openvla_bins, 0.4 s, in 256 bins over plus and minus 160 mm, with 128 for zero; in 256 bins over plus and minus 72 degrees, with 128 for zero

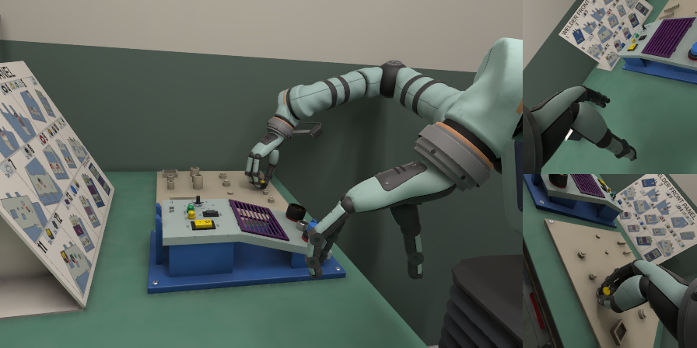R 1 19 886, -6 95 29, -79 13 -60, 8, tips 13 30 104, 20 53 105, 5 49 105. L 102 90 376, -7 95 30, 100 7 1, 81, tips 13 10 103, 17 -88 105, 3 -88 105. Base. Camera 294, 7 -95 -29

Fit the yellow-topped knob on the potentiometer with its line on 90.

119 120 98 128 129 129 0 128 128 128 128 128 128 128 128 128 128 128 128 128 128 128 255 128 128 128 128 128 128 128 128 128 128 128 128
